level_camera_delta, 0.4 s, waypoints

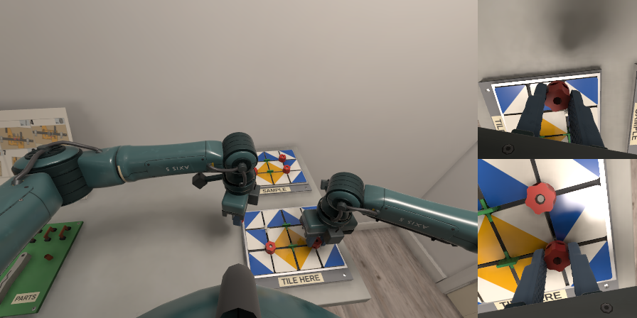R 205 526 254, -1 100 1, 100 1 9, 26. L 0 456 287, 0 100 0, 24 0 97, 25. Base. Head 0 42. Camera 571, 0 67 74, 100 0 0

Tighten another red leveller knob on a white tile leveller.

R500501501499607501474 L500500500500500500475 B500500500 E500500
